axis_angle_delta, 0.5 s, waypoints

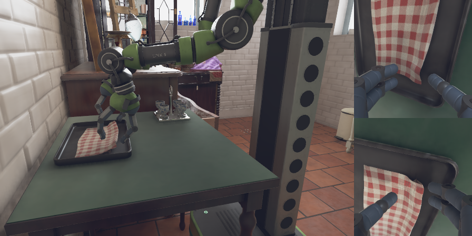R 585 -135 50, 9 20 -98, -96 -26 -14, 46, tips 0 -32 145, 12 31 146, -12 31 146. L 580 91 53, 37 0 -93, -93 0 -37, 45, tips 0 32 146, 12 -31 147, -12 -30 147. Base. Camera 567 803 320, -25 -92 -29, -96 26 0

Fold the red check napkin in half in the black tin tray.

right position: -4.1 -2.4 7.8; thumb: 0.0 0.0 0.0; index: 0.0 0.0 0.0; middle: 0.0 0.1 0.0
left position: -4.1 2.9 7.5; rotation: -0.02 -1.00 0.00 13.4; gripper: 4.5; thumb: 0.0 0.0 0.0; index: 0.0 -0.1 0.0; middle: 0.0 -0.1 0.0
base: 0.0 0.0 0.0
